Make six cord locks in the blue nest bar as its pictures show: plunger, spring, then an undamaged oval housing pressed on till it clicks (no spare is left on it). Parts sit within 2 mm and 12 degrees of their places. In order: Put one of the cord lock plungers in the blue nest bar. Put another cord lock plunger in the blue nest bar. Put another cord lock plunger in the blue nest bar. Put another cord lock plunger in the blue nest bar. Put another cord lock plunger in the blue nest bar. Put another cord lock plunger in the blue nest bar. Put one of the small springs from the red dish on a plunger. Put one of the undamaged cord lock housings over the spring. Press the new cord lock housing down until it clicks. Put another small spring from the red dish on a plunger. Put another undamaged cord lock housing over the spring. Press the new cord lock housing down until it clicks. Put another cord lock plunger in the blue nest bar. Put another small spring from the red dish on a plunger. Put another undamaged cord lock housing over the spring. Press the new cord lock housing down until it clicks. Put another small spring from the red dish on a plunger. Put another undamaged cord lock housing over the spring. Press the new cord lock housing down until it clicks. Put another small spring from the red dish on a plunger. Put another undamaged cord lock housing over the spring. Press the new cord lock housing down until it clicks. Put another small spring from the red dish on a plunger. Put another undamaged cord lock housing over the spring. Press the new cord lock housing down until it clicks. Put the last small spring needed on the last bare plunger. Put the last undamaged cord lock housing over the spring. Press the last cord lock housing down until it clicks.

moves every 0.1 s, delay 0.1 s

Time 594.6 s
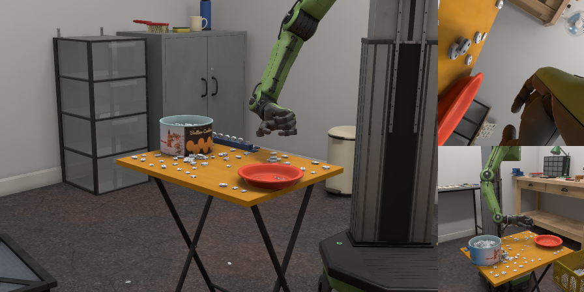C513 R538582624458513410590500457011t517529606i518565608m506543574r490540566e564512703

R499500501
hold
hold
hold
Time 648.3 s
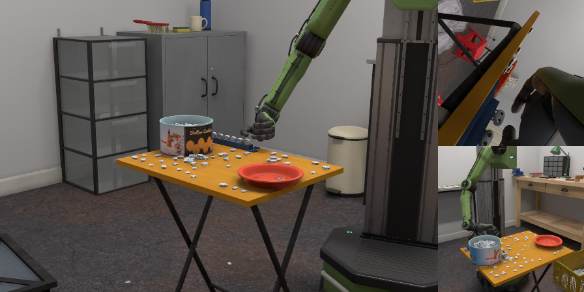C513 R524597683424506435565503424011t517528607i518565608m507543574r490540566e579529743

R502500494
R502500498
hold
hold
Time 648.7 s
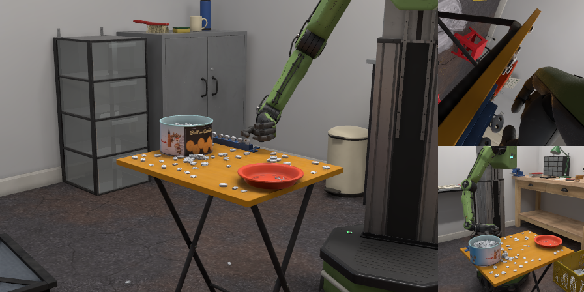C513 R524597680424506436565503424011t517528607i518565608m507543574r490540566e580529743

hold
R500501500
R500503500500501500500
R500505500500502500500
R500506499500502500500
R499506499500502500500
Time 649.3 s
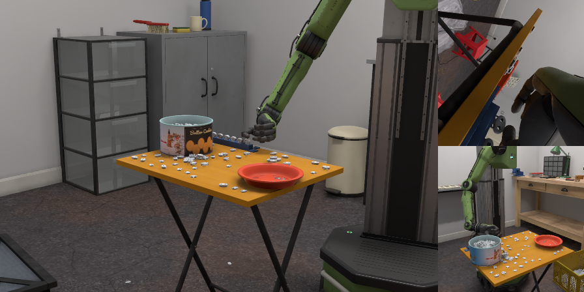C513 R524598680423506437564503423011t517528607i518565608m507543574r490540566e580530742

R499505500500502500500
R500505501
R500504501500501500500t503500500
R499504500t505500500
